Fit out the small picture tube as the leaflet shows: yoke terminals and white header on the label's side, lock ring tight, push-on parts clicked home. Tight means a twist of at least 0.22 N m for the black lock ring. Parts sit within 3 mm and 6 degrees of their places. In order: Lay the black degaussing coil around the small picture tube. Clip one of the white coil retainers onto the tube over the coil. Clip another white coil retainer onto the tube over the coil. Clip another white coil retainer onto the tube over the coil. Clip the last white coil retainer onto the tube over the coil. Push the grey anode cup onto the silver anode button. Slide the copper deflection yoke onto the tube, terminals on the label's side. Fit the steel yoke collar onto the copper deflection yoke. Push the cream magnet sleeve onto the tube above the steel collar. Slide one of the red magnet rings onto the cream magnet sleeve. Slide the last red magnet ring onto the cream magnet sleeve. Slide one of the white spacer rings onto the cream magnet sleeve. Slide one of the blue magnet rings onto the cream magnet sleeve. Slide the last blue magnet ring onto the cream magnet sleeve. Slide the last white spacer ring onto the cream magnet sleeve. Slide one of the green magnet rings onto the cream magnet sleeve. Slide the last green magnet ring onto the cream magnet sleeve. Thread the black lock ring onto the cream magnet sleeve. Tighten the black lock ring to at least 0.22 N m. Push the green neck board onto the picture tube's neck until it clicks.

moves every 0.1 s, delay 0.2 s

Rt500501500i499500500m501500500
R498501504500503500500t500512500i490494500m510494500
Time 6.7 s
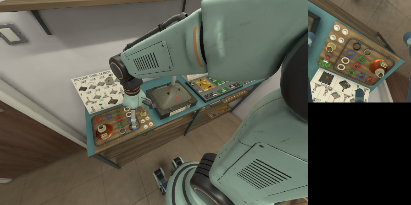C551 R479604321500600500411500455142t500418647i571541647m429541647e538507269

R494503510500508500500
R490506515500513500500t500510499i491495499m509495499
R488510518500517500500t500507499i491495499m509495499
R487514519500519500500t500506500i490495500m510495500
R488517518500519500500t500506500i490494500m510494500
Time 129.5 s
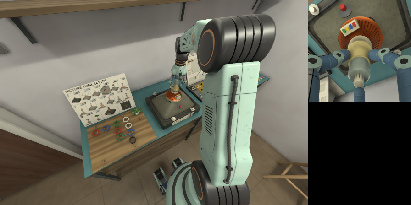C551 R537617389502600498416503553034t500474646i522513646m479512645e537524309

R500498500
R500486500
R499474500
R497470498500499500500
R493473496500498500500
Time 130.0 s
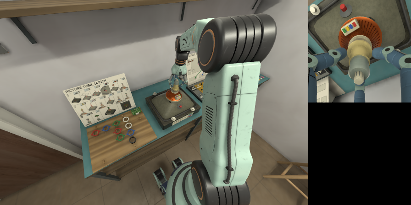C551 R537614389502600497416503553047t500468646i527516646m473516646e537523308

R481487490500497500500
R470501484500496500500
R462513480500495500500
R459520478500494501500
R458523477500494501500
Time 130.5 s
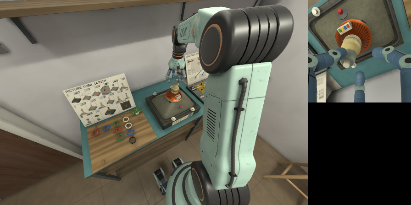C551 R529605385502600498413503550047t500468646i527516646m473516646e535520303

R458524477500495501500
R458524477500494501500
R459524478500494501500
R459524478500495501500
R459523478500495501500
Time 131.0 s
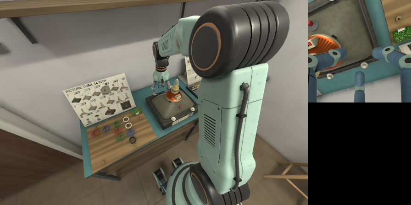C551 R507617373502600499408502540047t500468646i527516646m473516646e529518298

R459524477500494501500
R459525477500494501500
R459524478500494501500
R459524477500494501500
R459523477500494501500
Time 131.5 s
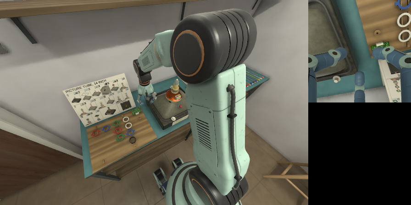C551 R484630361502600499405502530047t500468646i527516646m473516646e520521299

R459524478500495501500
R459524478500495501500
R459524478500494501500
R459524478500494501500
R460523478500494501500
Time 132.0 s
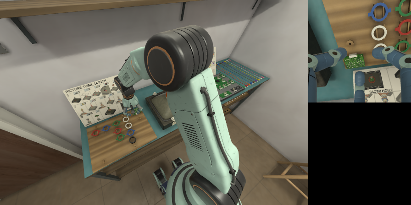C551 R462644349501600499402501520047t500468646i527516646m473516646e508527300

R459524478500494501500
R460526478500494501500
R466529481500495501500
R474530485501496501500
R485525492501497501500
